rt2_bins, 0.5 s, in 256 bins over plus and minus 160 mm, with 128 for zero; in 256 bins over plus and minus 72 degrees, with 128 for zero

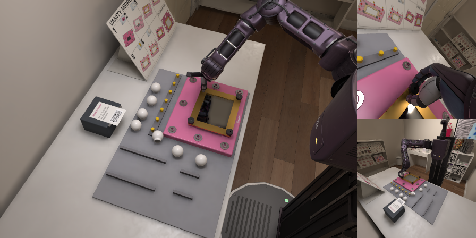R 490 -270 66, -3 10 -99, 24 -96 -11, 28, tips 13 19 105, 20 60 106, 5 59 105, -8 36 47, -18 35 43. Base. Camera 374 517 943, 15 -55 -82, -95 -32 4

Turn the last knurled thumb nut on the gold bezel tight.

0 129 128 128 128 127 224 168 128 128 128 128 128 128 128 128 128 128 127 131 128 126 131 128 128 128
